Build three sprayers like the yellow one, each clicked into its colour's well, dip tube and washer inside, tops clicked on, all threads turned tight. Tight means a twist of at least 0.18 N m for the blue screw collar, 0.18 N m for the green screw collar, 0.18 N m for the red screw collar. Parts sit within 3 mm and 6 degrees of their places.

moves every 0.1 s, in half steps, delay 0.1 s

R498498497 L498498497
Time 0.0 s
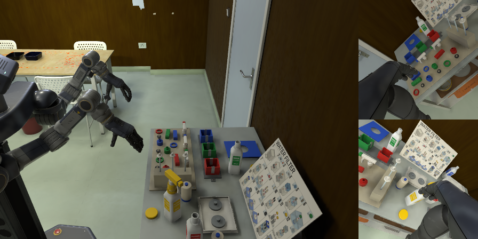C532 R445672470500600500600500490096t515488623i521606624m504606625r487607622l472604602e366674484 L418668564500600500400500510096t515512623i521394624m504394625r487393622l472396602e347673594

hold
Ri501500500r500489501l500498501
R497500500i502500500m501500500r500458494l502476507 L497498500
Ri502500500m502500500r502437467l506446496
Rm502500500r503450448l507439468
Rr502477457l505462455
Rl501489465
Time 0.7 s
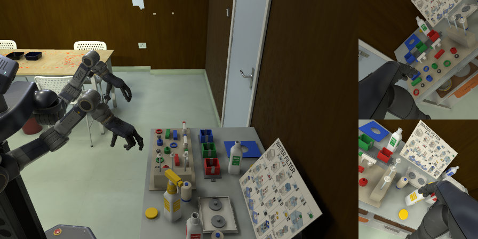C532 R445672471500600500600500490096t515488623i523605624m506606625r489543591l477549597e365674484 L418668564500600500400500510096t515512623i521394624m504394625r487393622l472396602e347673594

Rl500500486
R498498497r500500498l500501494
R498496497r500500498 L498496497
R498486497r500500498e500488500 L498486497e500490500
R499474498r500500498e500476500 L498474497e500478500
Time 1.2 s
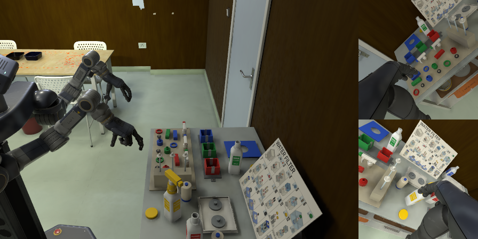C532 R445672470500600500600500490096t515488623i523606624m506606625r490539569l478539561e366673484 L418668564500600500400500510096t515512623i521394624m504394625r487393622l472396602e347673594

R496464498e500466500 L496464498e500466500
R496456498r500500498e502460499 L497456500e501460502
R497452500r500501499e503456500 L497452500e504458499
R499454498r500501499e502456499 L498454497e503458500
R498456497e502456499 L498454497e500456500
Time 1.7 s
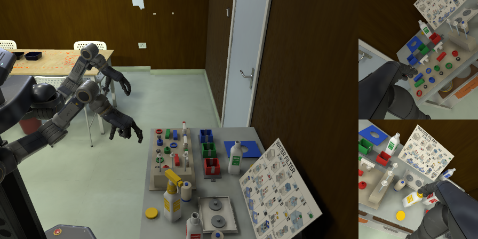C532 R445662471500600500600500490096t515488623i523606624m506606625r490540567l478539560e366664484 L418658564500600500400500510096t515512623i521394624m504394625r487393622l472396602e347663594

R498456497e500458500 L498456497e500458500
R496460498e500462500 L499460498e500462500
R497460500e500462500 L499460498e500464500
R499458498e500460500 L496458498e500460500
R498464497e500464500 L496462498e500466500
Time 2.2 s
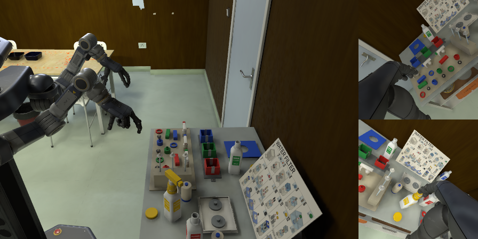C532 R445650471500600500600500490096t515488623i523606624m506606625r490540566l478539560e366652484 L419647564500600500400500510096t515512623i521394624m504394625r487393622l472396602e347651594

R498464497e500466500 L498462497e500466500
R496464498e500464500 L498462497e500466500
R496462498e500462500 L498462497e500464500
R496462498e500462500 L497462500e500466500
R499462498e500462500 L497462500e500464500
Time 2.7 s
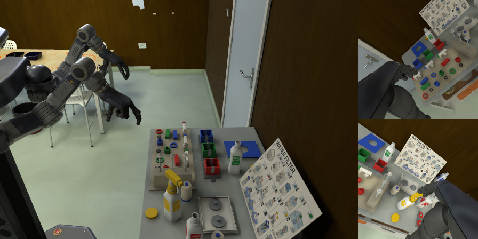C532 R445640470500600500600500490096t515488623i523606624m506606625r490540566l478539560e366642484 L418636564500600500400500510096t515512623i521394624m504394625r487393622l472396602e347641594

R499464498e500466500 L498464497e500468500
R496464498e500466500 L498464497e500466500
R498464497e500466500 L498464497e500466500
R498466497e500468500 L496466498e497470500
R498472497e497472500 L496472498e496474498
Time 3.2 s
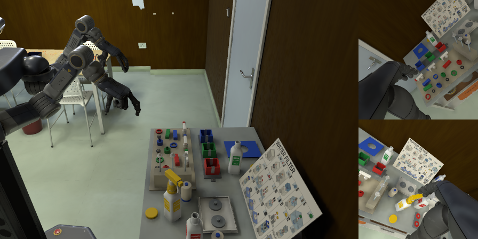C532 R446630470500600500600500490096t515488623i523606624m506606625r490540566l478539560e366632484 L419627564500600500400500510096t515512623i521394624m504394625r487393622l472396602e347631594

R496484498e496482501 L496484498e499486498
Le502496499
hold
L499496498
hold
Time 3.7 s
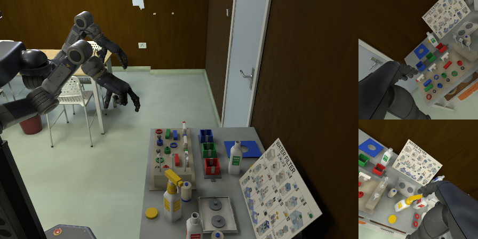C532 R445627471500600500600500490096t515488623i523606624m506606625r490540566l478539560e365628484 L418623564500600500400500510096t515512623i521394624m504394625r487393622l472396602e347628594

hold
R498496497
R502492496500500497500
R510486493503500493500e511506495
R519476489505502489500e522508489
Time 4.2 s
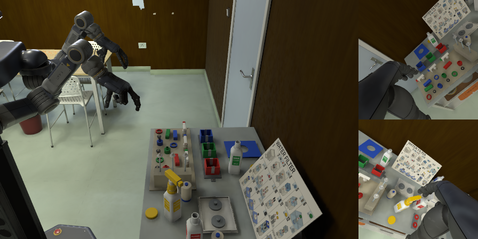C532 R446626470501600500600499490096t515488623i523606624m506606625r490540566l478539560e366628484 L418623564500600500400500510096t515512623i521394624m504394625r487393622l472396602e347628594

R528464484504502485500e533506484
R536454481503502480500e539508479
R541446478505502476500e549508472
R544438476506500474500e556508465
R547432473502500472500e562510455
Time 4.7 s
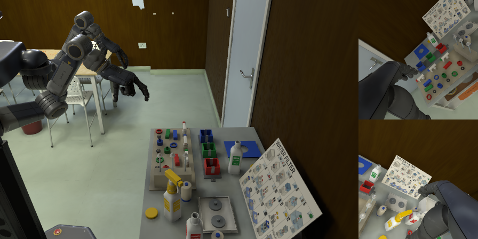C532 R457614466518598504598482488096t515488623i523606624m506606625r490540566l478539560e376629479 L419623564500600500400500510096t515512623i521394624m504394625r487393622l472396602e347628594

R546430472501498470500e564508449
R546432472498496470500e567514436
R546436472496496471500e569514425
R544446473493496473500e565512419
R542458472489494478500e558512413
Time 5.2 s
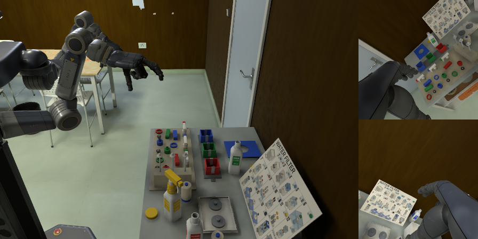C532 R472596459544590502589456491096t515488623i523606624m506606625r490540566l478539560e394632463 L419623564500600500400500510096t515512623i521394624m504394625r487393622l472396602e347628594

R540474473487492482500e556512400
R542492472486490488500e549512393
R542514469486490495500e539512387
R541534461488492501500e530510384
R540552449490494507500e520508382
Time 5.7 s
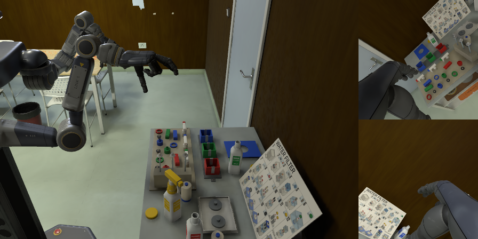C532 R484594452554584494584446504096t515488623i523606624m506606625r490540566l478539560e408634436 L418623564500600500400500510096t515512623i521394624m504394625r487393622l472396602e347628594

R539564437492496513500e510504384
R533578427496500518500e500502384
R525586418498502521500e491502388
R517596411500506524500e483502394
R509598407504508526500e476500402
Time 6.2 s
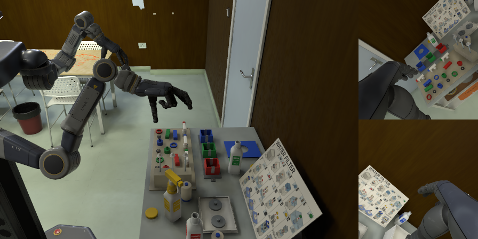C532 R494615433540591489592461507096t515488623i523606624m506606625r490540566l478539560e410636404 L419623564500600500400500510096t515512623i521394624m504394625r487393622l472396602e346628594

R501596403507510527500e472496410
R492592404509510526500e469498419
R484588410510512525500e466500429
R479580416509512523500e465500439
R476568423510512520500e468500449
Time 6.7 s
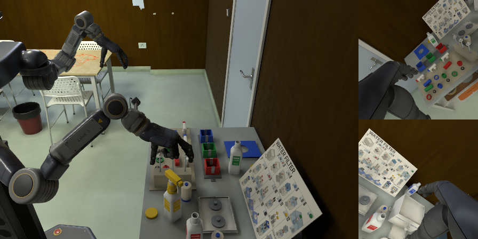C532 R492641408515599493599484495096t515488623i523606624m506606625r490540566l478539560e402636379 L419623564500600500400500510096t515512623i521394624m504394625r487393622l472396602e346628594

R476558433510512517500e471498457
R478548446508510514500e475496466
R481536460505508511500e481500477
R484524472506506508500e487500485
R490512483504504505500e494498492
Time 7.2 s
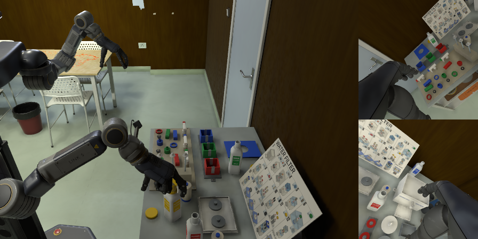C532 R487655393501600499599499486096t515488623i523606624m506606625r490540566l478539560e395636368 L418623564500600500400500510096t515512623i521394624m504394625r487393622l472396602e346628594

R495502494
hold
hold
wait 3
R494498499
hold
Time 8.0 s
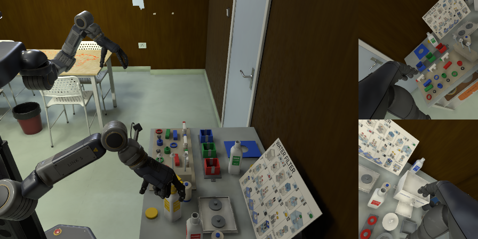C532 R486656392500600500599500484096t515488623i523606624m506606625r490540566l478539560e394636367 L418623564500600500400500510096t515512623i521394624m504394625r487393622l472396602e347628594

hold
R498494497500502500500t500501500i500498501m500499500 L500502500
R493474493499506498500t500509501i500488501m500491500 L507518507500492500500
R483454487498512497500t500512501i500486501m500488500 L516538515500482500500
R465456469496516495500t500514501i501488500m500488500 L526558526502476499500e489532495
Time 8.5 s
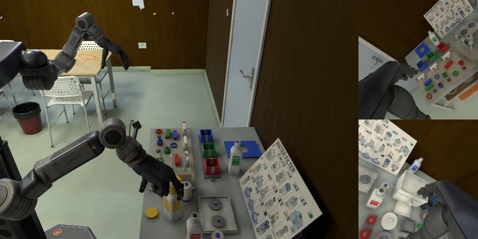C532 R485653391500600500598499481091t515493624i523597626m506601625r490540566l478539560e394635366 L420626565500600500400500506096t515512623i521394624m504394625r487393622l472396602e346629593

R446472450496518495500t500510500i501490499m500488500 L532570531502470499500e493538493
R433486435496520495500t500508500i500489500m500488500 L532576531500466500500e494542492
R424492426498520497500t500509500i500488500m500488500 L534580530499466498500e497542490
R422494423496520498500t500511500i500488500m500488500 L532582531502466499500e499542488
R423494425495520496500t500511500i500490500m500488500 L529582530502468499500e502542486
